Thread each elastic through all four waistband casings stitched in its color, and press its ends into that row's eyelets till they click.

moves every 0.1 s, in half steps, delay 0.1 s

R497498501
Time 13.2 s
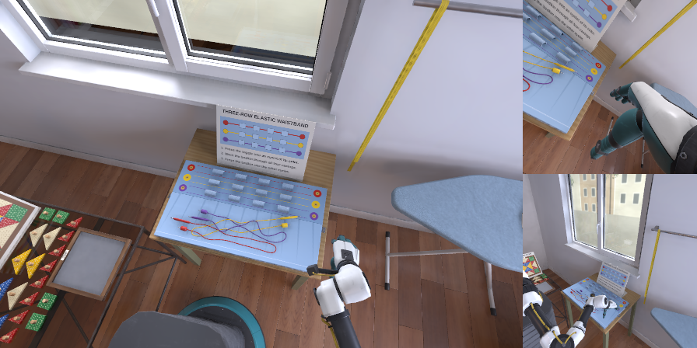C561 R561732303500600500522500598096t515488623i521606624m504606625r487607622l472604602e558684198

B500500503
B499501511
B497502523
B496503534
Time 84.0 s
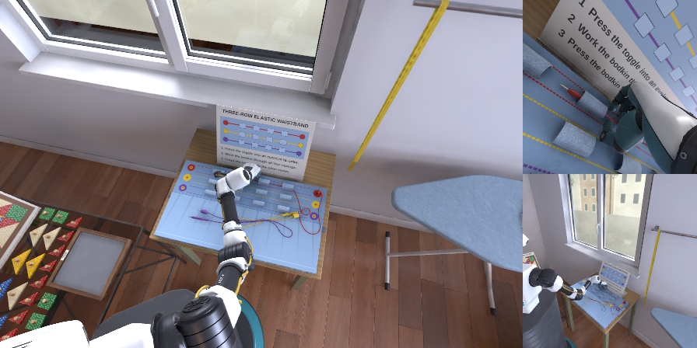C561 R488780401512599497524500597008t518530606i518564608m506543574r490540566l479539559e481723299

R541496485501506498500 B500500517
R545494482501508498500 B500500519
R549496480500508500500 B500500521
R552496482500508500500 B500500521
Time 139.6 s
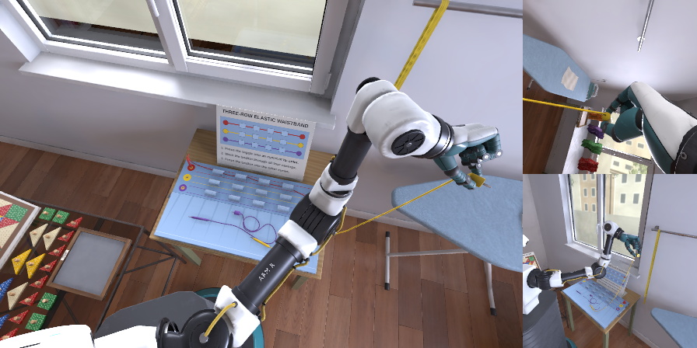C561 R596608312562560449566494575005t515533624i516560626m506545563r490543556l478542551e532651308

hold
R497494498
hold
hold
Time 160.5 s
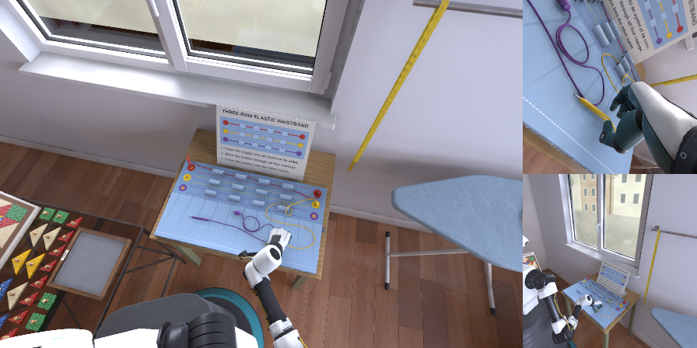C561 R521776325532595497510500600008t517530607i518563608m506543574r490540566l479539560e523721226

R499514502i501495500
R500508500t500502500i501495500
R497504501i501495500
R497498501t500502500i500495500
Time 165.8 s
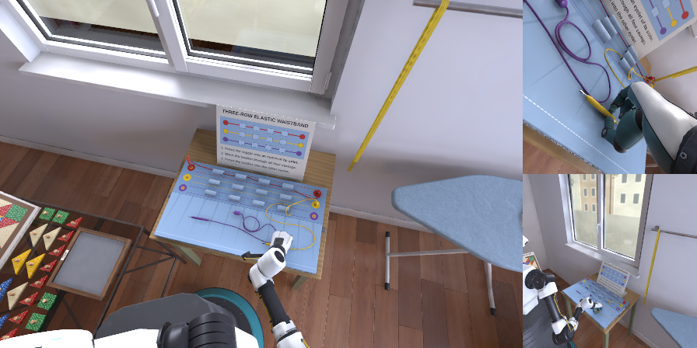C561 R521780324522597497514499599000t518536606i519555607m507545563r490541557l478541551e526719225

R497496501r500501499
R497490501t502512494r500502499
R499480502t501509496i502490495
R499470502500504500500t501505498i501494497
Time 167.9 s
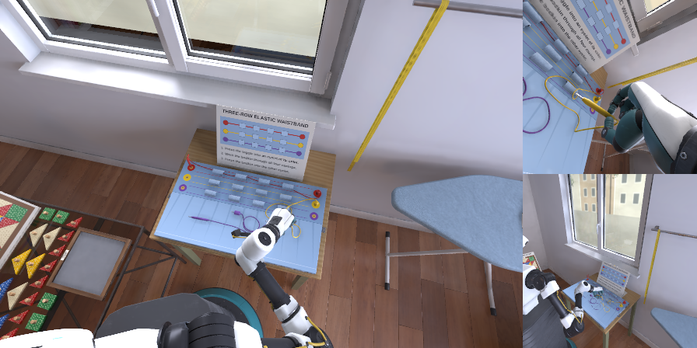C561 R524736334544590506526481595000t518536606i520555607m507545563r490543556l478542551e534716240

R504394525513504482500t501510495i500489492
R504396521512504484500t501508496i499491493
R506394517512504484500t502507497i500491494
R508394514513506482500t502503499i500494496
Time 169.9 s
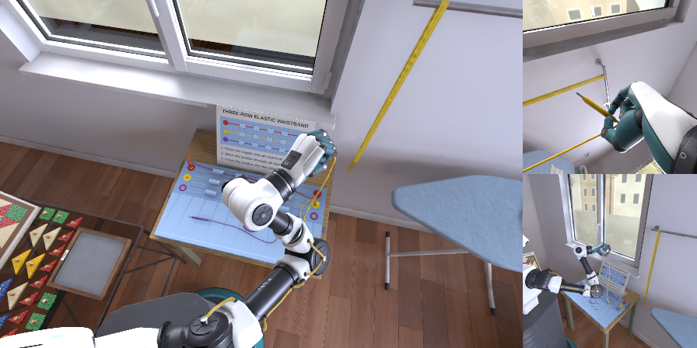C561 R541625337585544529512430570000t519536606i519555607m507545563r490543556l478542551e532688297

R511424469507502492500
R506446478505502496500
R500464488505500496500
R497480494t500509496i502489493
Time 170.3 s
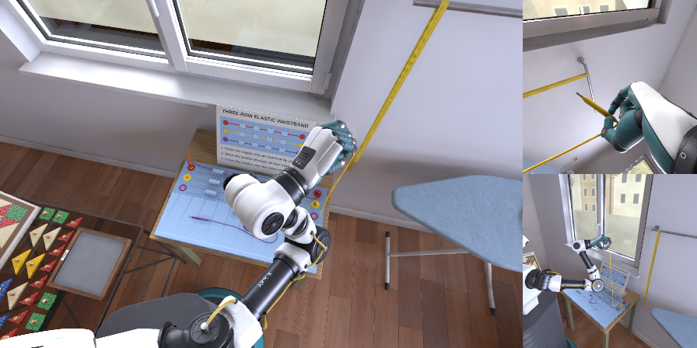C561 R545609330587538530509425566000t519536606i519555607m507545563r490543556l478542551e532678302

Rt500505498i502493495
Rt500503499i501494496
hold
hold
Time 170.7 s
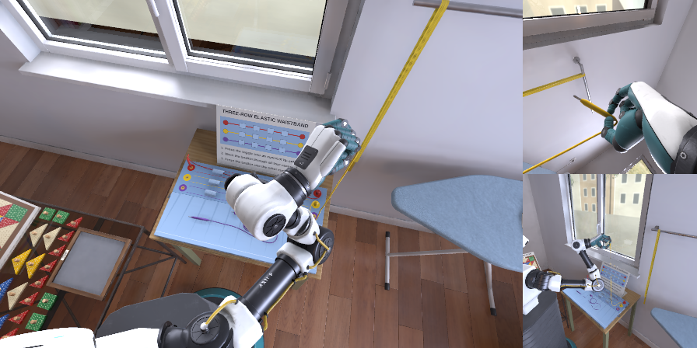C561 R546608330588536530509425565000t518536606i520555607m507545563r490543556l478542551e533677302

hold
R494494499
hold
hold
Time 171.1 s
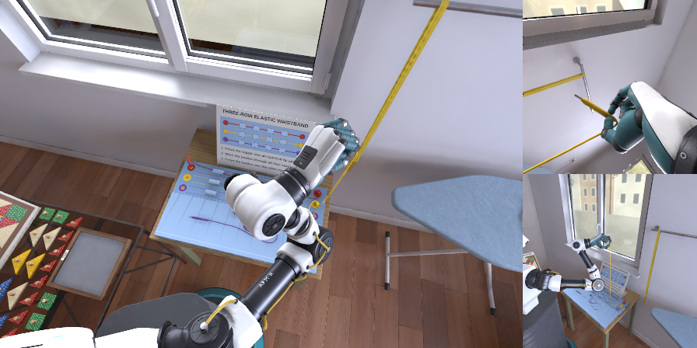C561 R546608330588536530509425565000t518535606i519555607m507545563r490543556l478542551e533677302

R492504498500504500500
R490516497500510500500
R488534497502516501500
R486552496504522500500
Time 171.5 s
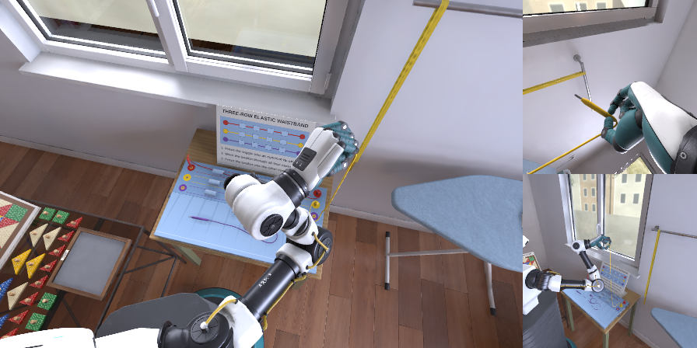C561 R545611329589537526512425565000t518535606i519555607m507545563r490543556l478542551e530682303

R486572492505528499500t500505498i501493495
R485588489507530500500t500507498i501492495
R484594488507526500500t501508497i502491494
R481596489506520501500t501510496i502490493
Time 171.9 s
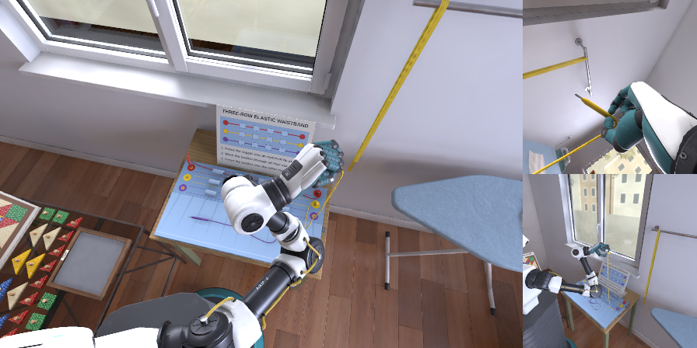C561 R544626328593535512522422559000t518535606i519555607m507545563r490543556l478542551e529694296

R475598490507512504500t501510495i501488491
R469598494507504504500t502512494i499488490
R464594498507496504500
R461596503508490507500t502509496i501489492
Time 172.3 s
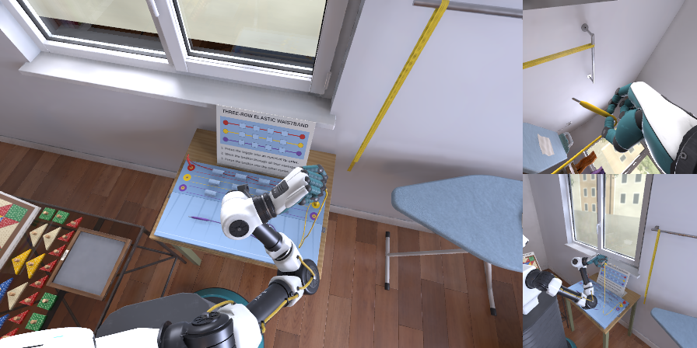C561 R539648325593536505528419552000t518536606i520555607m507545563r490543556l478542551e526710283

R458596506508486507500t501510495i503488491
R457594507508484507500t501511495
R457594510508484507500t501510496i502488492
R459594515505484507500t501511495i503487491
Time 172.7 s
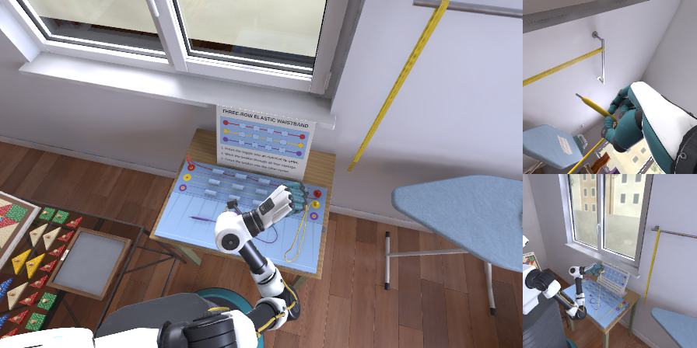C561 R531669327591539516527417550000t519536606i519555607m507545563r490543556l478542551e513727265

R458594520505484507500
R460592525508482507500
R462592529508482507500
R465592528505482507500
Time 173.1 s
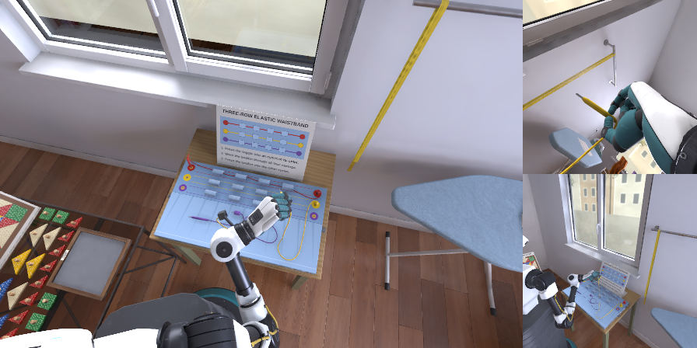C561 R522690332586542529525416549000t519536606i519555607m507545563r490543556l478542551e499735246

R471594530505482507500
R479592532505482507500
R495592532505484507500
R513590530505486507500
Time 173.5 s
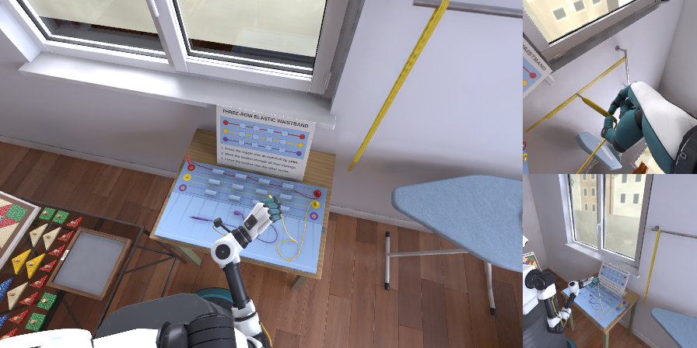C561 R516713339578545543523415548000t519536606i519555607m507545563r490543556l478542551e497735234

R529588530504488509500t501509496i503488491
R539586532504490509500t500508497i502489492
R545584530504490509500t500507498i502491493
R547582531502490508500t500508497i502489492
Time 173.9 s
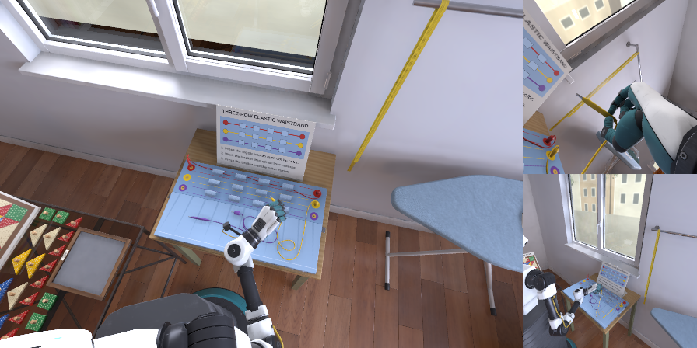C561 R522731346572548549524415547000t519536606i519555607m507545563r490543556l478542551e505732234

R552580534502490508500t501510496i501488491
R553576540502490508500t502511495i501487490
R556570544500492507500
R559566546499492506500t501511495
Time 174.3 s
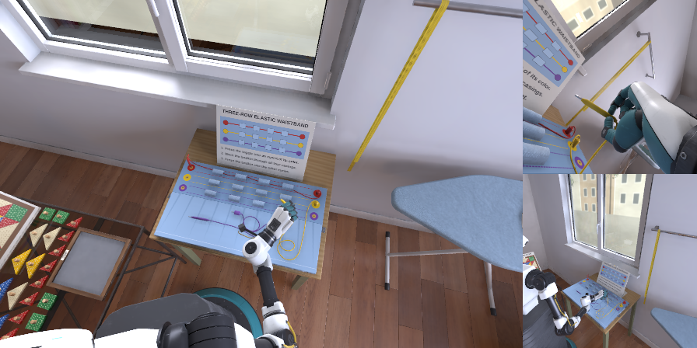C561 R534751355565551556525416548000t518536606i519555607m507545563r490543556l478542551e515729241

R561560542497494505500
R559554534496496507500
R552544525496498507500
R544534516496498507500
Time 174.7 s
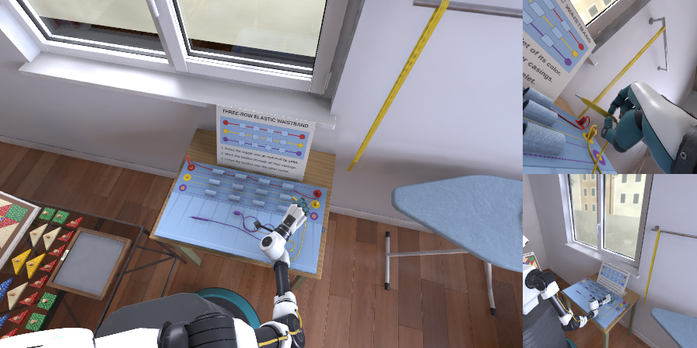C561 R548764363560555558527418550000t518536606i519555607m507545563r490543556l478542551e518727251

R529518510
R518510506498500503500t501509496i503489491
Rt500507497i502490492
R503502499t500503499i502493495m500501499
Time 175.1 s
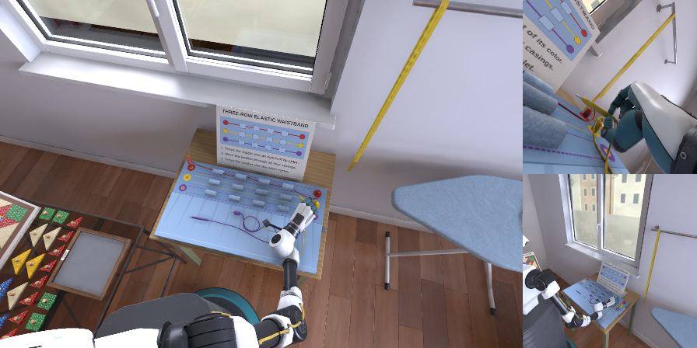C561 R553769365558557557529419551000t518536606i519555607m507545563r490543556l478542551e519726254

R500500500500500500500i501494495
hold
hold
hold
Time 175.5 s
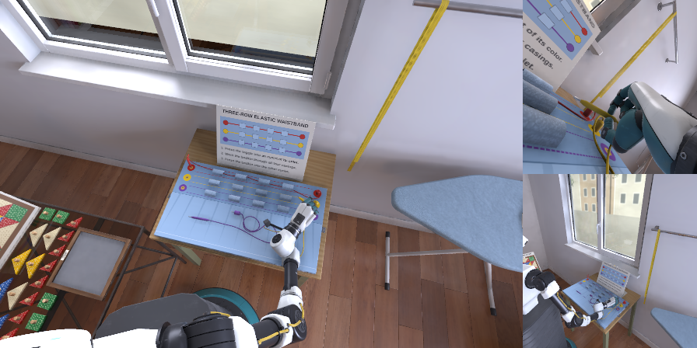C561 R554769365558558557529419551000t518535606i519555607m507546562r490543556l478542551e519726254

hold
R501500498
hold
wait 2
R498500499496500502500
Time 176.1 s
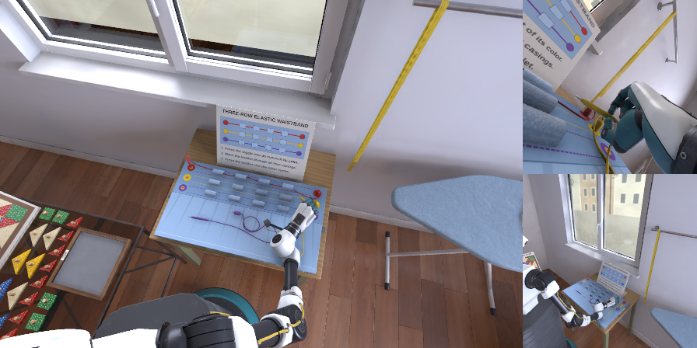C561 R554769365558558557529419551000t518535606i519555607m507546562r490543556l478542551e519726254

R498500499493500505500
R499496502490498510500
R498490503484496516500
R498488503477496519500
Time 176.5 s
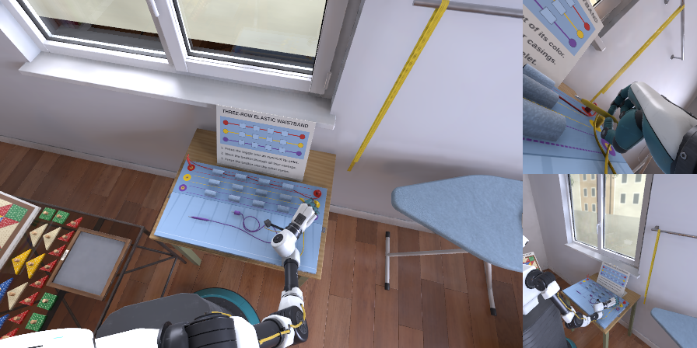C561 R554770365555563554533424556000t518535606i519555607m507546562r490543556l478542551e520726253

R498492503474496522500
R498494503474496522500
R501496503474496524500t500506498m500499501
R501496503473496523500t500507497i502492495
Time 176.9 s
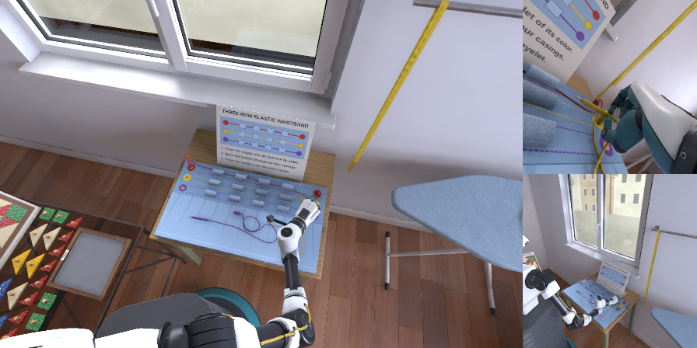C561 R554770365542580543541441569000t518535607i519555607m507546562r490543556l478542551e524723251

R501496503473494523500t500506498i501493496
R499498502472494525500t500507497i501492495
R501500503470496524500t500508497i501491494
R500500504471496522500t501510496i503490493
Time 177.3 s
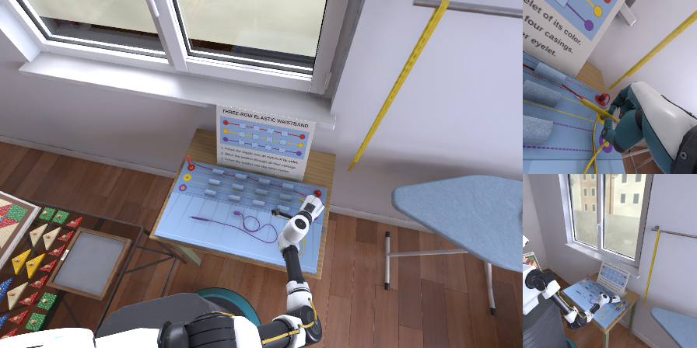C561 R554771365523594524547468582000t518535606i519555607m507545563r490543556l478542551e529719255

R500500504473496523500t501511495i503489492
R500504504475494523500t501512494i503487491
R500508504478492518500
R500512504484490512500
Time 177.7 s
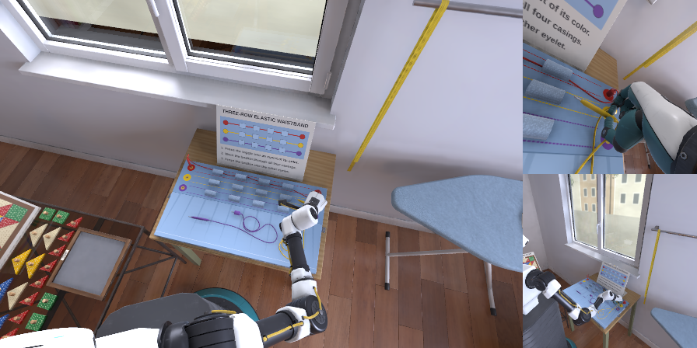C561 R553772366508599508548490587000t518536606i519555607m507545563r490543556l478542551e531716260

R500512504491490508500
R500510504495492504500t501510495i502491496
R498508503t500506497i501495498m500501499
R497504501500498500500i500494497
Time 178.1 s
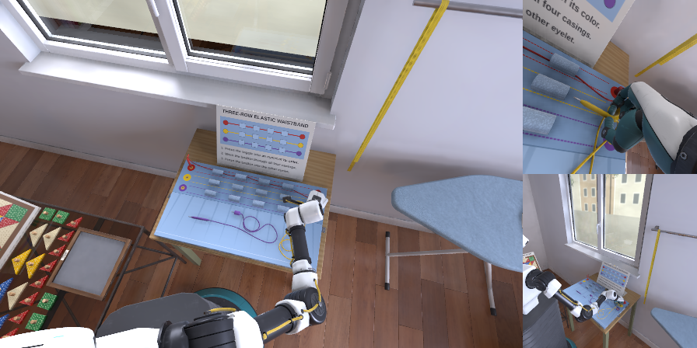C561 R553776366501600499542500591000t518536606i520554607m507545563r490543556l478542551e531715265

Rt501507497
hold
hold
hold
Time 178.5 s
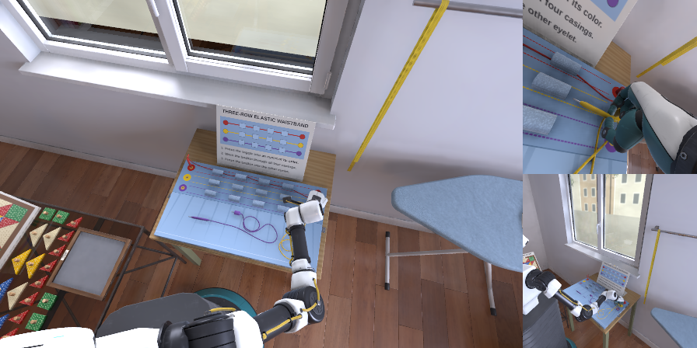C561 R553776367501600499541500591000t517536606i519555608m507546562r490543556l478542551e530715266

hold
R497494498
hold
hold
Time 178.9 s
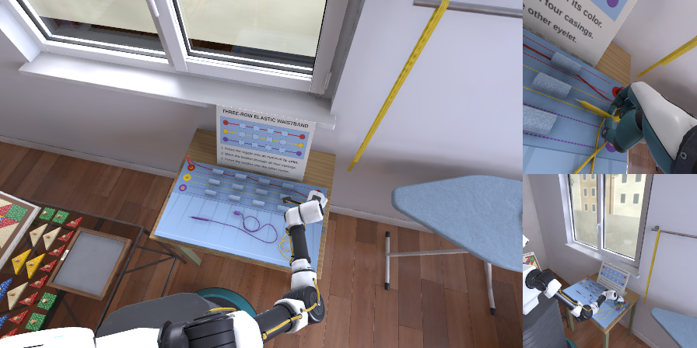C561 R553776367501600499541500591000t517536606i519555608m507546562r490543556l478542551e530715265

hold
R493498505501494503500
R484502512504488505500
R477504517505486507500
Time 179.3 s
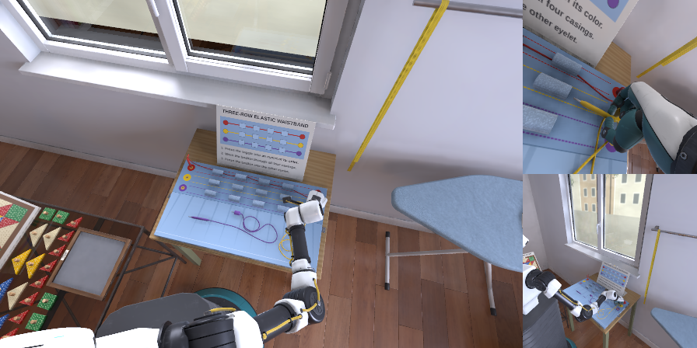C561 R553776367500600499540501592000t518536606i519555608m507546562r490543556l478542551e530715266

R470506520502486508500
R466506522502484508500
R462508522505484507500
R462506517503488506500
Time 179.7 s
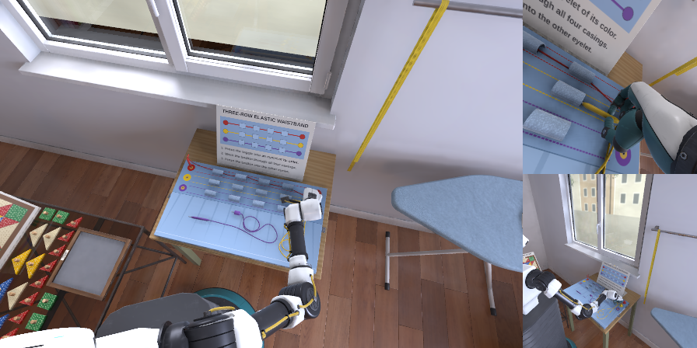C561 R546779372493600502527500596000t518536607i519555608m507546562r490543556l478542551e526717270

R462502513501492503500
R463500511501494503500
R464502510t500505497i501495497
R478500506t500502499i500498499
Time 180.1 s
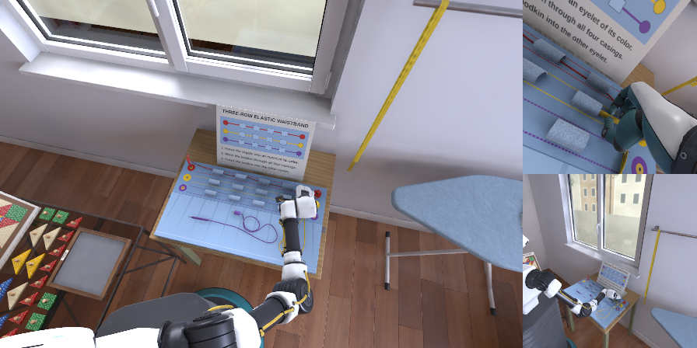C561 R539780375490600502522500598000t518536607i519555608m507546562r490543556l478542551e523719272

R492496502499502497500t500499500i500501500
R501492498499502490500t500497501i499503500
R501492498497502482500t500494502i499505500
R502494497493500473500t500493501i499508500m500499505r500498504l500499504
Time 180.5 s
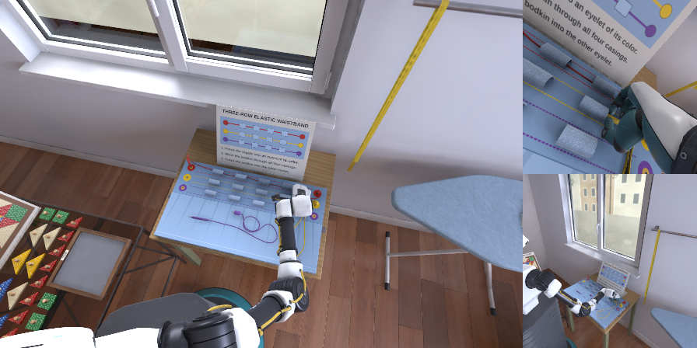C561 R537780376495600502523500597003t518534607i518557608m507546562r490543556l478542551e519721273

R506494497492500465500t500497499i499506499m500499506r500499503l500499503
R523496492491500463500m500498508r500498506l501498506
R538498490492500465500t500506499i501495500m499499508r500499507l501498506
R528502491496500479500i501495500r500499506
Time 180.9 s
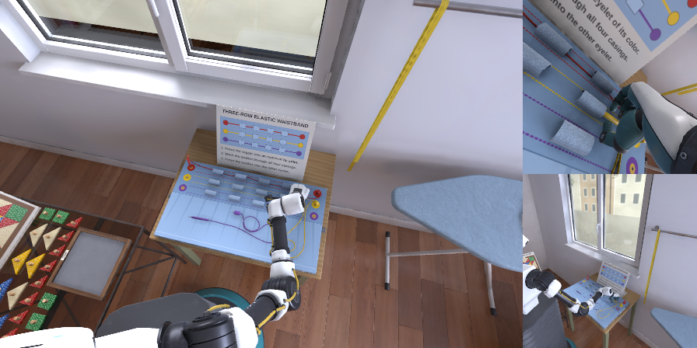C561 R540780375516599496523500597010t518529607i518564608m507544568r490541560l478540555e515723274

R510504494i501495500m500500503
Ri500495500
R499496497t500501500i500495500
R498498499t500502500i500495500
